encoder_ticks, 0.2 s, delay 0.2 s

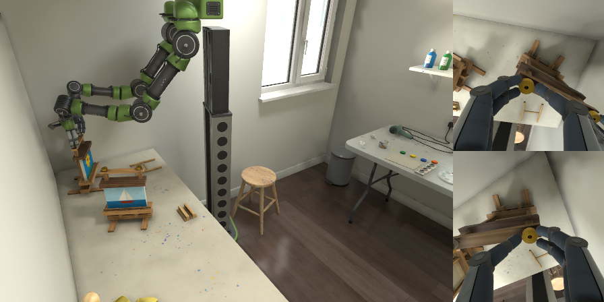R joints -9 32 70 37 -89 110, 659 -58 304, 0 -1 -100, -13 -99 1, 23, tips 0 -20 145, 12 20 147, -12 20 147. L joints -7 31 72 35 -83 119, 671 85 304, 0 1 -100, 34 -94 -1, 21, tips 0 19 145, 12 -19 146, -12 -20 146. Torso joints 811. Base. Camera 284 1533 955, -26 -84 -47, -96 28 1
1940,2413,2844,2474,1039,3302,23,0,-20,145,12,20,147,-12,20,147,1965,2401,2865,2442,1100,3405,21,0,19,145,12,-19,146,-12,-20,146,811,0,0,2048

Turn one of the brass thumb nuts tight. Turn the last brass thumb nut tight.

1940,2534,2629,2475,793,2845,22,0,-19,145,12,20,147,-12,20,147,1919,2332,2967,2154,1292,3935,21,0,19,144,12,-19,146,-12,-19,146,810,0,0,2048
